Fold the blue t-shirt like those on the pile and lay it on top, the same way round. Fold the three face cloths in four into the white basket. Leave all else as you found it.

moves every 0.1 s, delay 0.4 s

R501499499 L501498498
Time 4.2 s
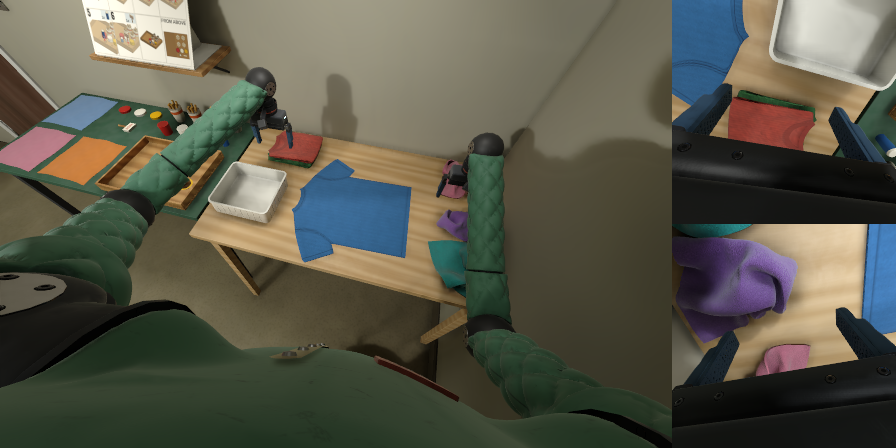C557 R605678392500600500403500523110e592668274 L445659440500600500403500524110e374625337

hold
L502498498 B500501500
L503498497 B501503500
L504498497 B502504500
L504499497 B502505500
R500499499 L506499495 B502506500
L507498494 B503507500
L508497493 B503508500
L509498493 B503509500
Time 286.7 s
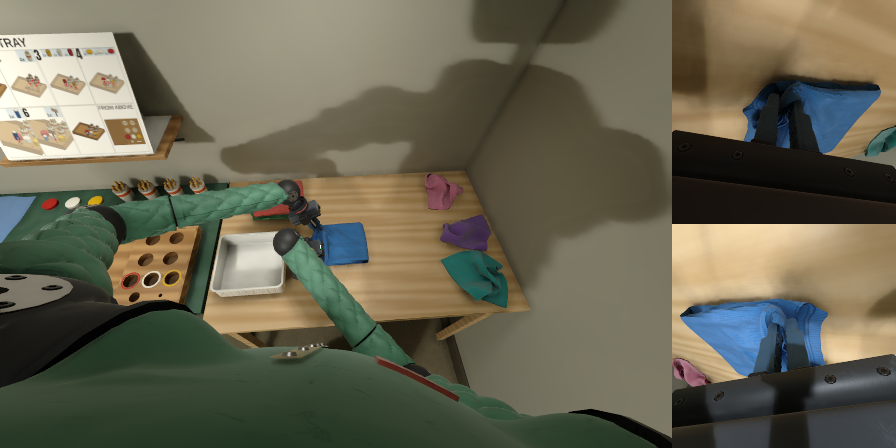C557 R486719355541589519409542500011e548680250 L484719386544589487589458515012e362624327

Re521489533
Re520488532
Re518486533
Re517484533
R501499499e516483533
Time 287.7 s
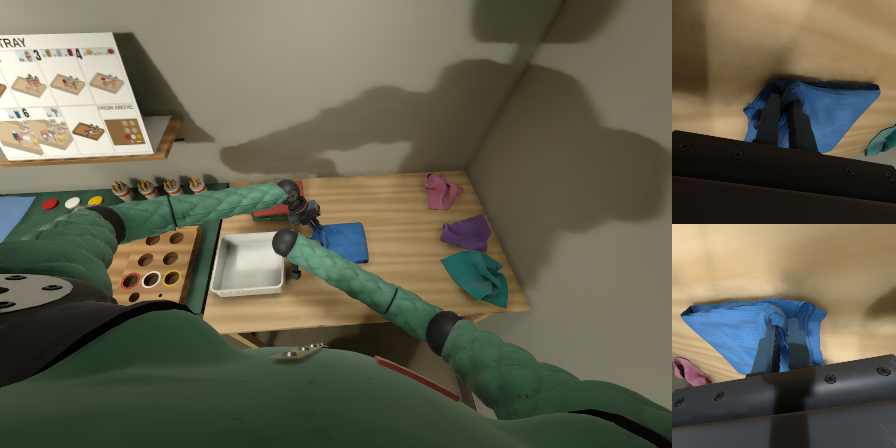C557 R486719355541589519409542500010e574668282 L483719386544589487589458515011e362624326

Re506477531
Re505475531
Re503475531
Re502474530
Re500473531
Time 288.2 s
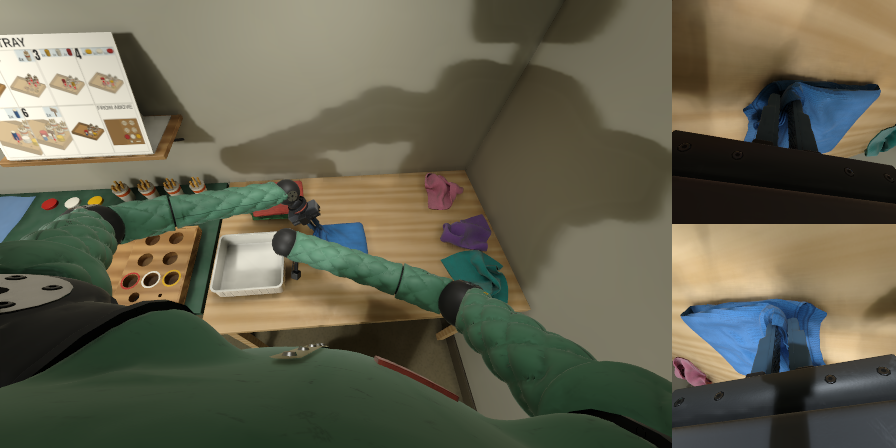C557 R486719355541589519409542500010e581657298 L483718386544589487589458515011e362624326

Re498472530
Re496471529
Re494470528
Re493470527
Re491469526
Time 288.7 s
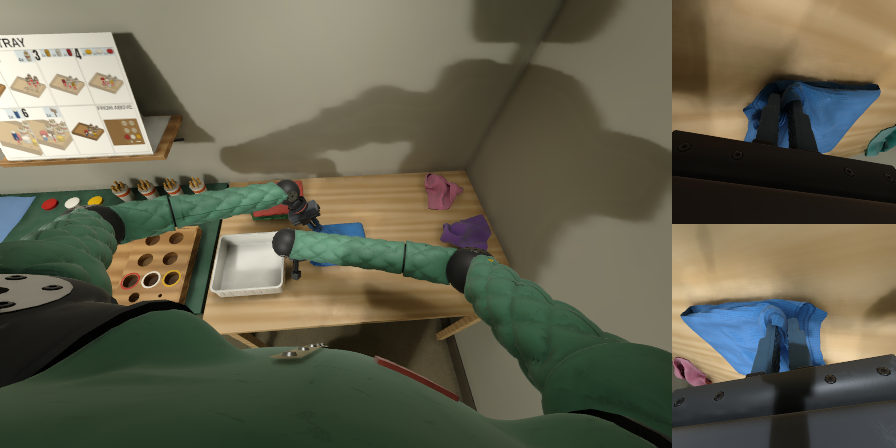C557 R486719354541589519409542500010e583642314 L483718386544589487589458515011e361624326

Re489469525
Re487469524
R500498499500500500510e488476518 L500498499500500500509
R499496499e492489508 L499497499
R496496498e492498502 L496496498
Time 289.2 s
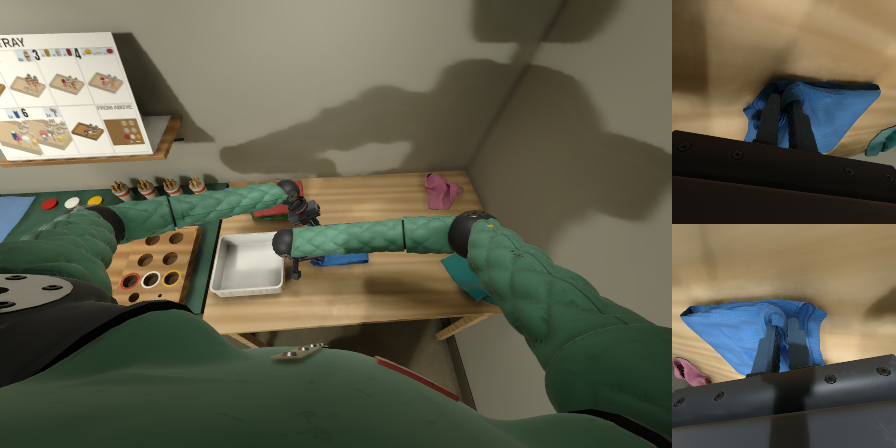C557 R486719354541589519409542500010e581625328 L483719386544589487589458515011e361624326

R493497498e491502500 L494496498
R491497497e488500502 L491496498
R490495497e486495505 L490495497
R490493498e486493506 L490494497
R490492498e487496504 L490492497
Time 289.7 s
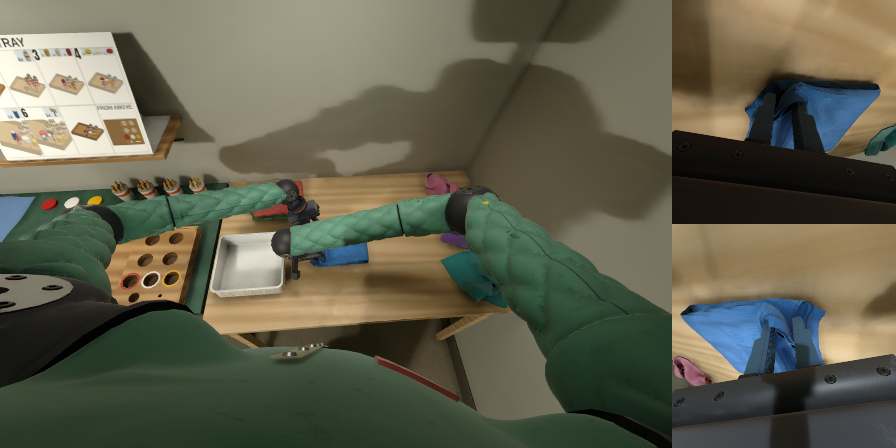C557 R485718354541589519409542500020e577619333 L482718385544589487589457515020e360623325

R493485495501500503505e498495503 L492485497501501503507
R496472491502499508500 L495475497502501506500
R499472490502498508500 L499476497502501506500
R501485494501499504500 L500487498
hold
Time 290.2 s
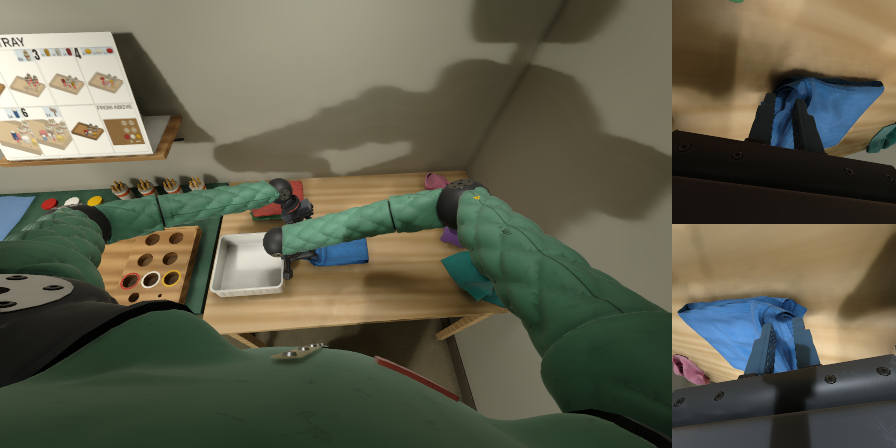C557 R479715353541589520409542500020e574615336 L476715385544589487589458515020e356619323

hold
hold
hold
hold
L502498498
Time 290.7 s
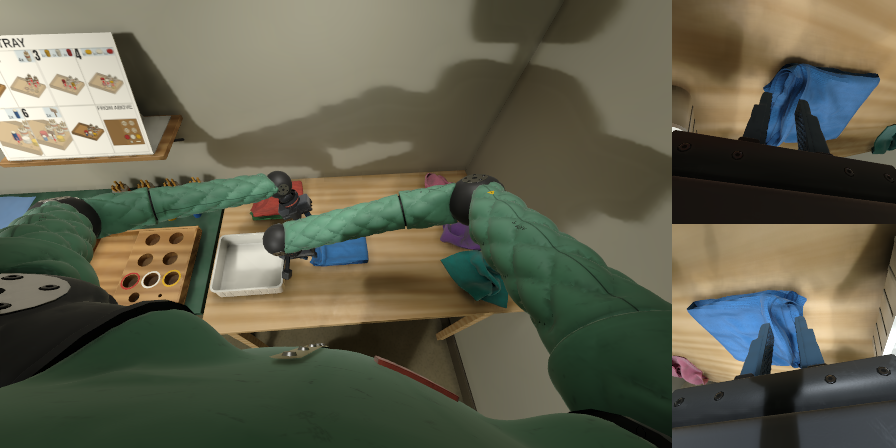C557 R478707351533592522406534499025e578613337 L475708384538592489592463513027e353616325

hold
hold
R505497494501500501500 L505497497501500502505
R509494488502499502504 L510494494501500504515
R515492483502498503500 L517492491502500507500
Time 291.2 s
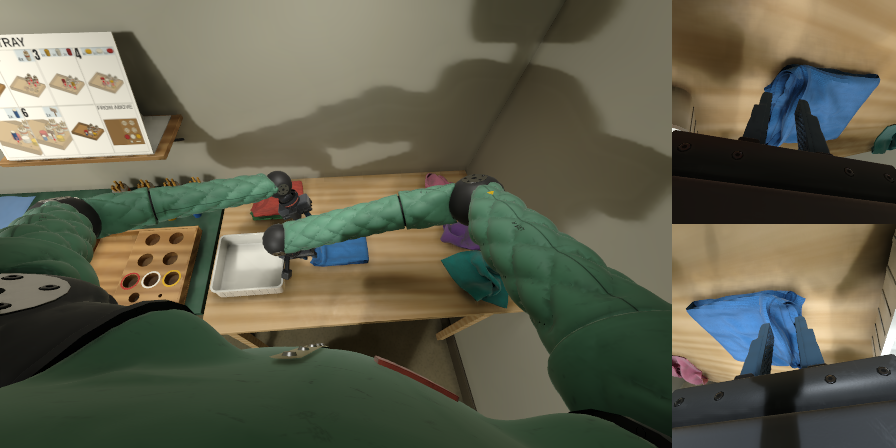C557 R478707351533592522406534499025e579613336 L475708384538592489592463513027e354616325

R521491480502498504507e524495498 L521492490503500508524
R524491478502498504500e528494497 L524494488503501509500
R525492479502497504500e530496494 L524495487503501510511
R527495479502497505500e533496492 L525496488503500510500
R529497480502498505504e534495491 L525498488503500510506
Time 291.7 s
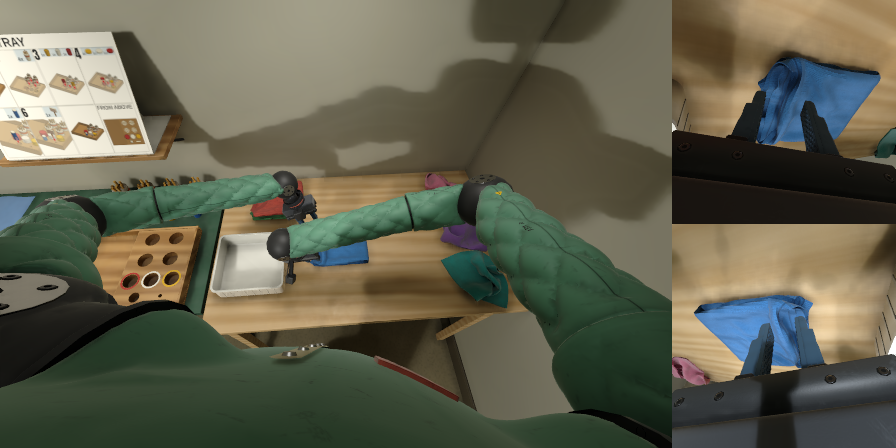C557 R484705345529592525405530498032e588612335 L481706382531595491595470512052e359618328

R530498482502499504500 L525501489502500509500
R530499484502499503500 L524504489502499508506
R529499486501499503500e531494489 L522506490502499507500
R527499489501499503500 L521507491502500507500
R522499492 L516507493502500505500
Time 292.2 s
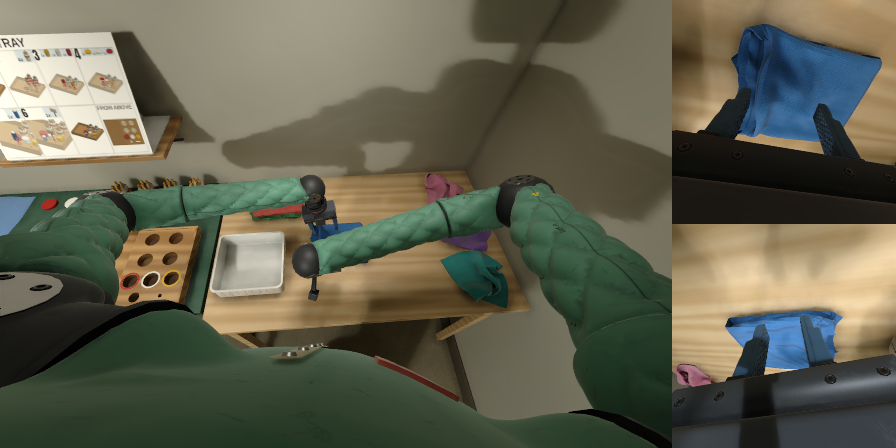C557 R497702334520593530403522495036e606609330 L493705376514599496599487510072e372623336

R516499494500500501500 L511505495501499503500
R508499497 L505502496
L502499498500500501503
hold
hold
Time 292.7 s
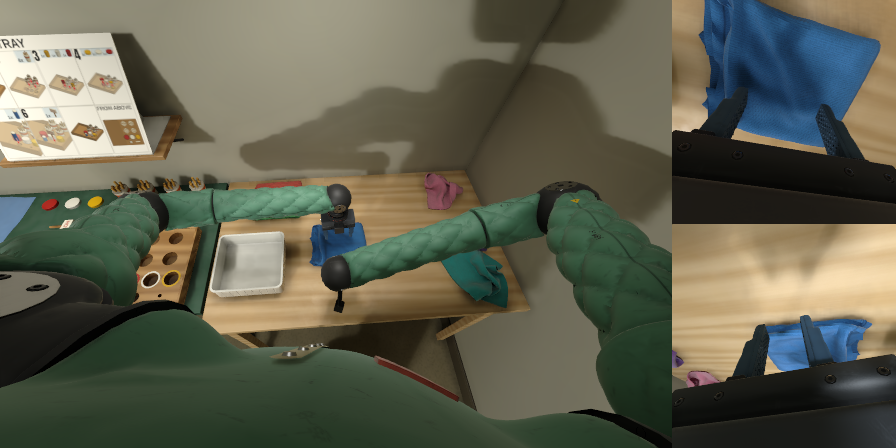C557 R511702329515594532402517494036e620607325 L503709371502600500599498511078e383629340

hold
hold
hold
L501503499
L501509499
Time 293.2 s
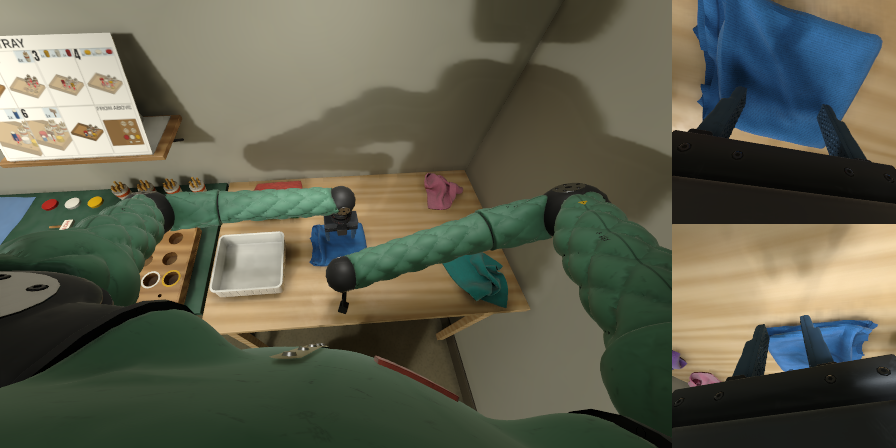C557 R512702328514594532402517494036e621607324 L504709371501600499599500512081e384629340

L501514499
L501517499
L501518499
L501516498
R501498498 L501513498
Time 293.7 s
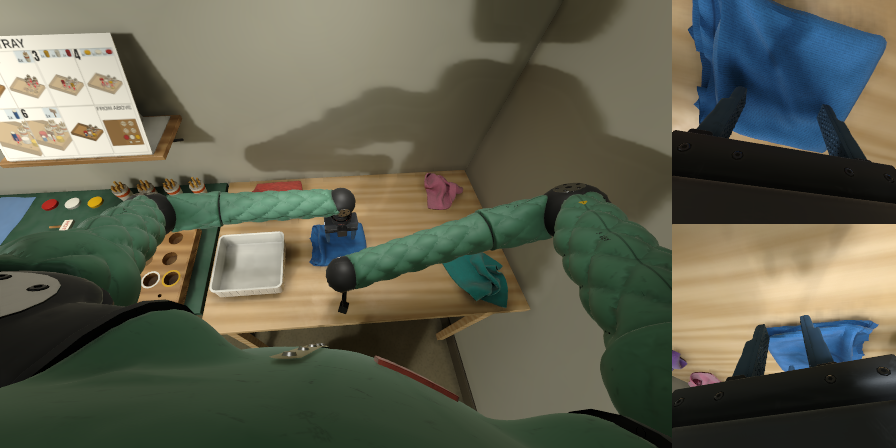C557 R512702329514594532402517494036e621607324 L504713371501600499599500512081e385631340

L500509499501500500497
L500504499501497500509
L500501499500494500500
L500500499500490500500
L500500499500487500500
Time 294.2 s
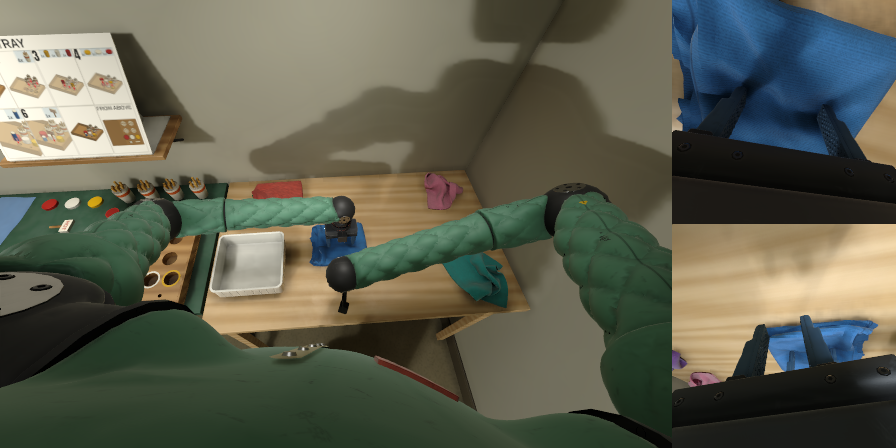C557 R512702328514594532402517494036e621607324 L504722371501600500599499512081e387634338

L501500498500484500500
L501500498500482500500
L500500499500482500500
L500500499500482500500
L501500498500481500500
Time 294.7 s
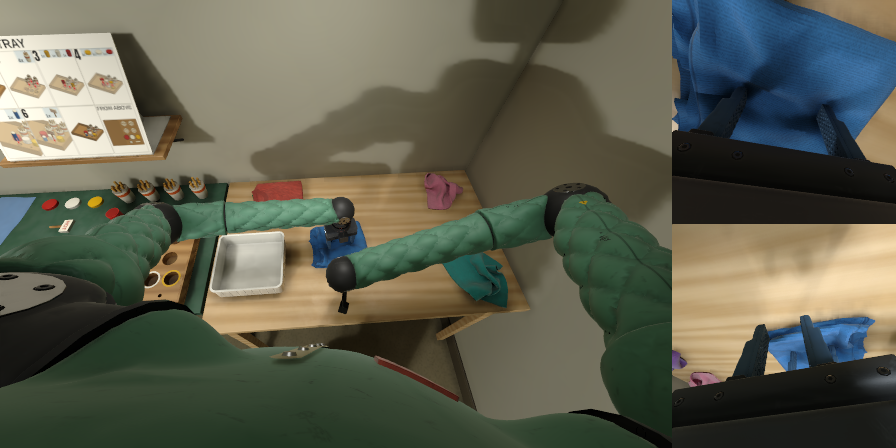C557 R512702328514594532402517494036e621607324 L504722371501600500595499531080e387636336

L501500499500481500500
L501500498499483501500
L500500498500486501500
L500500499500492500500
hold
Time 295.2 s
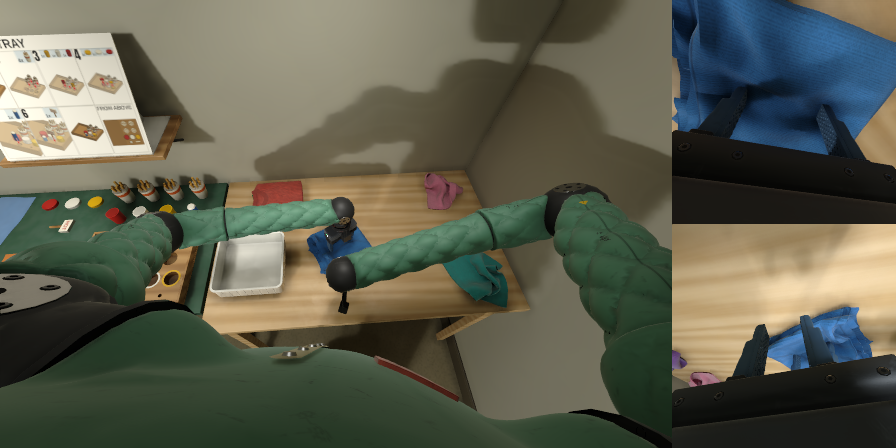C557 R512702328514594532402517494036e621607324 L504722371501600500579499561080e387640332

L500500499500499500500
hold
hold
hold
hold
hold
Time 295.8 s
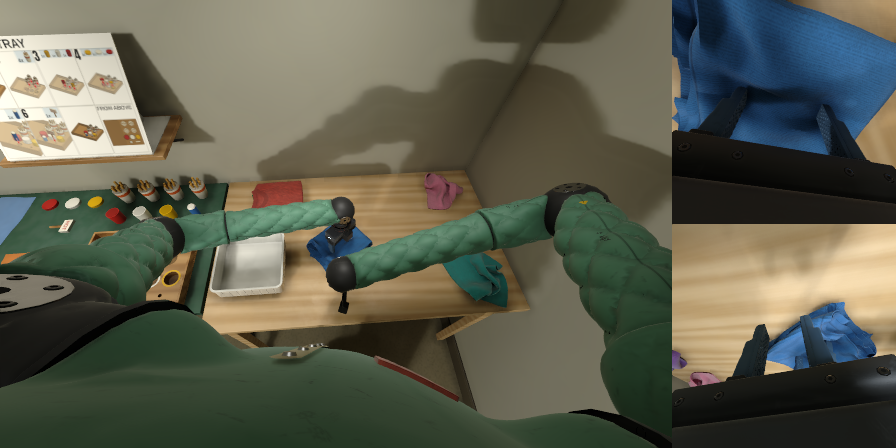C557 R512702329514594532402517494036e621607324 L504722371501600499570500571080e387642330

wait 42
L501500499500494500500
L501500499500488500500
L500500498500482500500
L500500498500477501500
L500500499500474501500
L500500499500472500500
L500500499500470500500
L501500498500471500500e508511490
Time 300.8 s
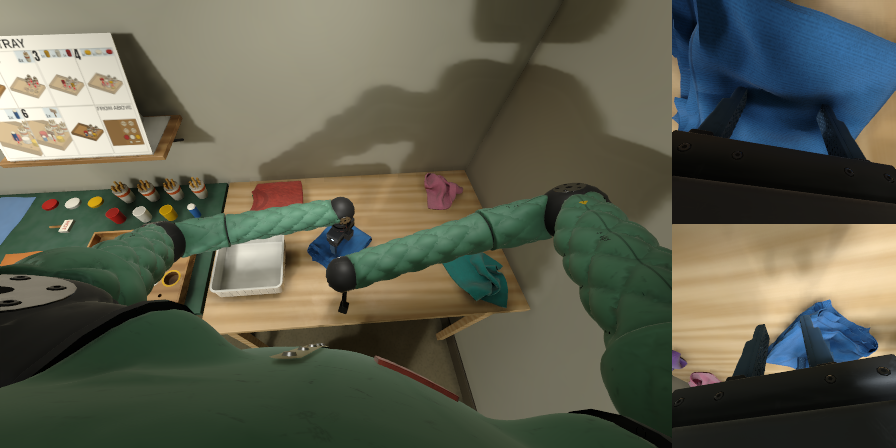C557 R512702329514594532402517494036e621607324 L504722371501600500550500586080e388645327

L501500499500471500500
L500500499500471501500
L500500498500471501500
L501500498500471500500
L500500499500471500500
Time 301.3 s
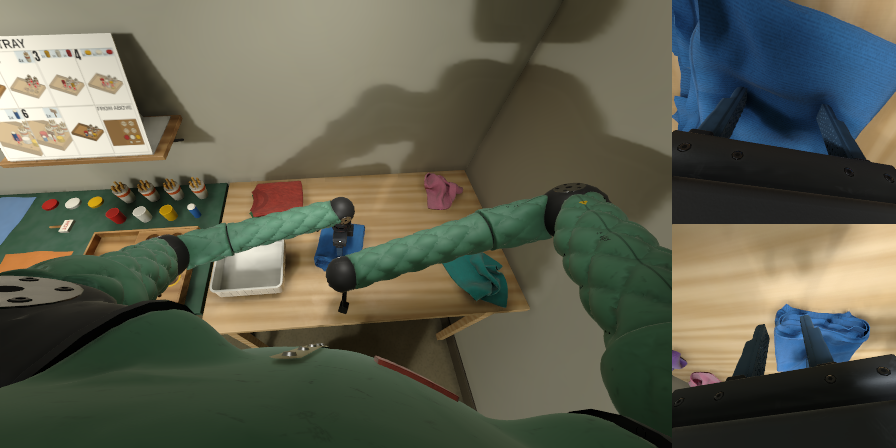C557 R512702329514594532402517494036e621607325 L504722371501600500499500600080e390651320

L500500499500471500500
L500500498499471500500
L500500499499470500500
L500500499500471501500
L501500498500471501500
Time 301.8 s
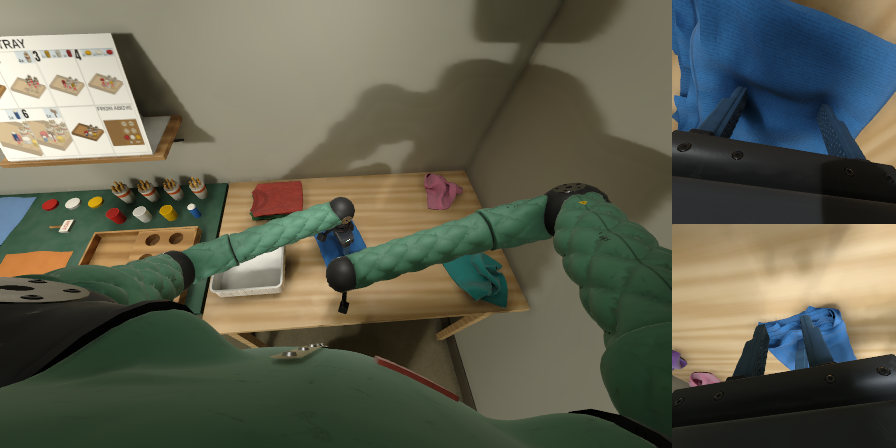C557 R512702329514594532402517494036e621607325 L504722372501600500447501585080e393658312

L501500498500470500500
L500500499500470500500
L500500499500471500500
L500501498500471500500
L501500498500474500500
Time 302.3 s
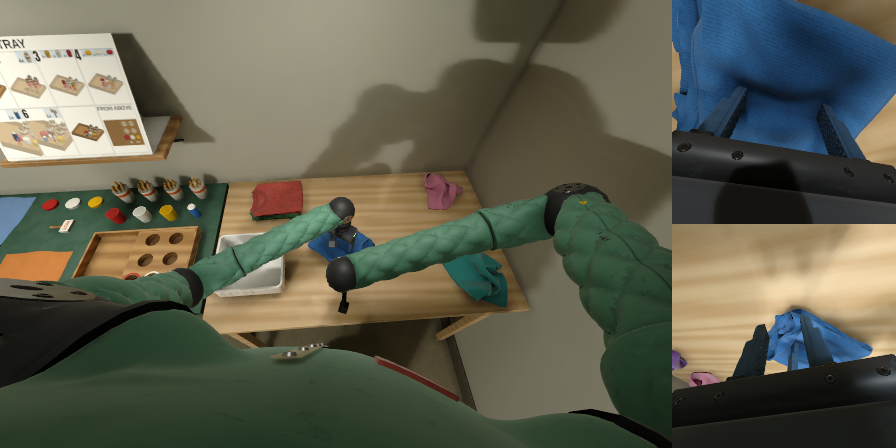C557 R512702329514594532402517494036e620607325 L504722371501600500410501545080e398665302

L501500498500476501500
L500500499500481501500e512507494
L500500499500486500500
L500500499500493500500
L500500499
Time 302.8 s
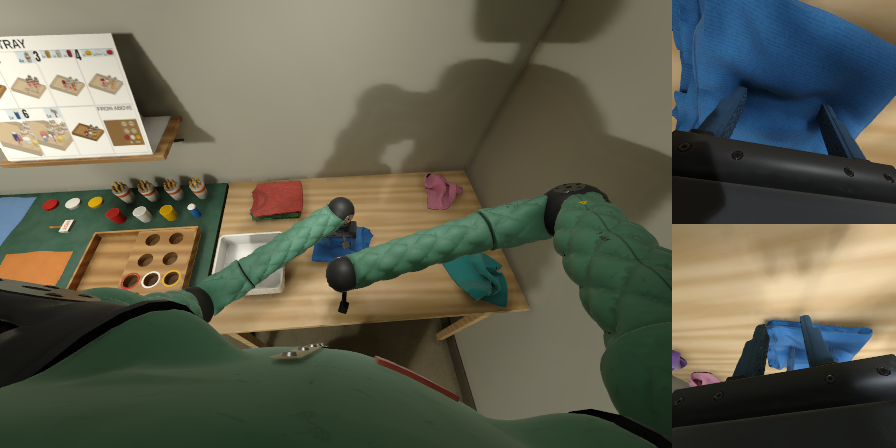C557 R512702329514594532402517494036e620607325 L504722372501600500400501496080e406672293

hold
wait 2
R493499502501500500500e493499504 L500491499500500500497
R484500505e485501508 L500482499500500500490
R476500508e478503510 L499476500500500499500
R472501511501500499500e474506510 L495475502500500497490
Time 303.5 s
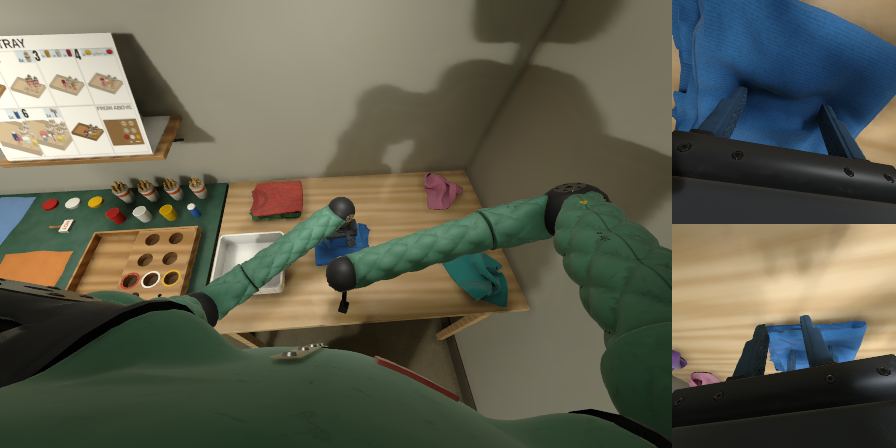C557 R512702329514594532402517494036e620607325 L504722372500600500401500484080e407673291

R470502516e471506510 L486476509499501495500
R470503519501500499500e471505510 L476480515498502493489
R472504522e472503509 L469485520498502492500
R476507524e475503507 L466492520498501492493
R481509525501501500500e478503506 L469498516498501493500
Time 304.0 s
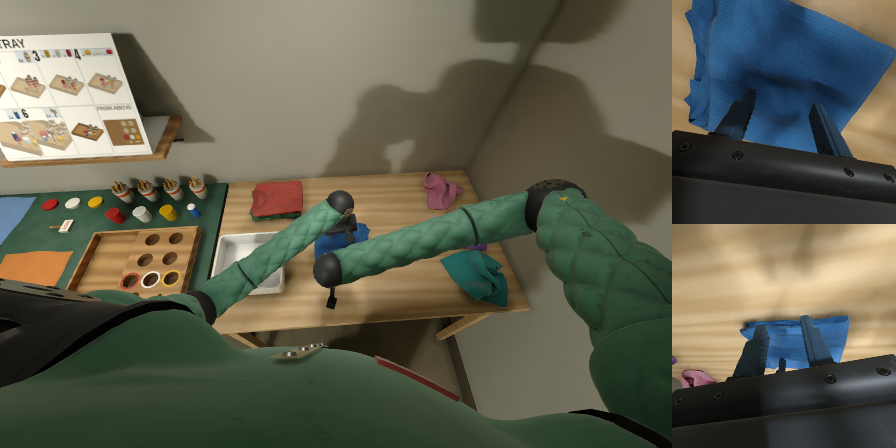C557 R501703334515593533402518494036e607610330 L502712372504600499401503484060e403671292

R484509523 L475502511498501493496
R489507519500500500500 L480504507499501495500
R493505514 L486504504499500497500
R498502507 L493502502500500498500
R500500501501500500500 L499500500
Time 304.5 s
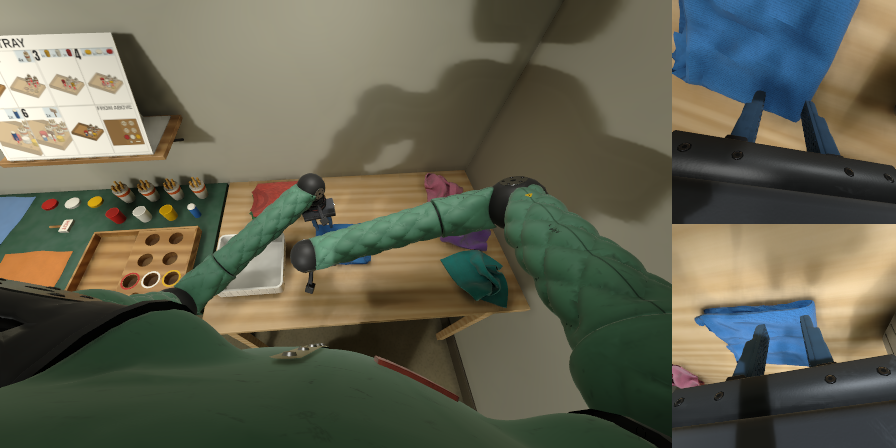C557 R488707347517593534402520496036e595612334 L486707383518598495402517487038e392667291

hold
hold
hold
R501498499
R503498499 L502498499 B499502500
